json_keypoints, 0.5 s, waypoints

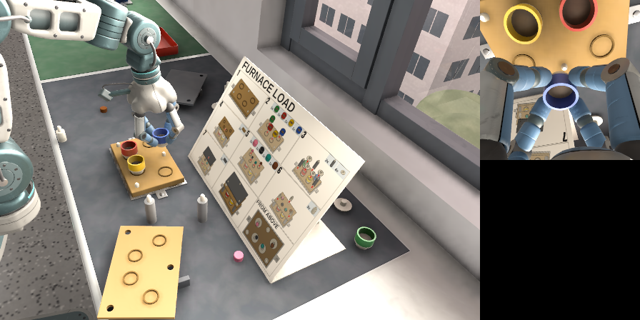R 534 193 95, 11 4 -99, 70 71 10, 35, tips 0 -26 156, 27 0 157, 0 28 156, -27 0 157. Base. Camera 497 -582 667, 23 73 -64, 97 -25 6
{"arm": {"points": [521.1, 188.5, 214.4, 515.1, 173.3, 92.4, 553.3, 212.2, 98.0], "thumb": [0.0, -26.1, 156.3], "index": [26.7, 0.0, 156.8], "middle": [0.0, 27.7, 156.5], "ring": [-26.8, 0.0, 156.6]}, "base": [0.0, 0.0, 0.000]}

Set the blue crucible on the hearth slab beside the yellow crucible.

{"arm": {"points": [522.1, 133.0, 192.9, 519.8, 122.5, 71.7, 549.4, 149.2, 75.4], "thumb": [0.0, -17.0, 152.9], "index": [10.1, 0.0, 149.3], "middle": [0.0, 12.1, 149.8], "ring": [-10.0, 0.0, 149.1]}, "base": [0.1, 0.0, 0.000]}
